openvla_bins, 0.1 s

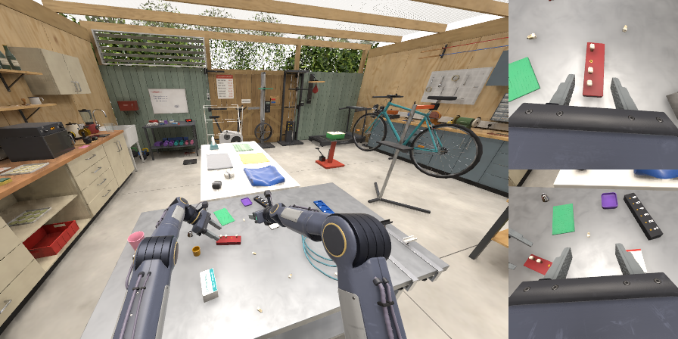R 19 216 826, -37 22 90, 89 -20 42, 70. L -177 306 824, 72 62 32, 3 42 -91, 58. Base. Camera 691, 0 -90 -43

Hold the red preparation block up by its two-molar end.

118 130 143 128 128 128 162 128 128 128 128 128 128 133 128 128 128
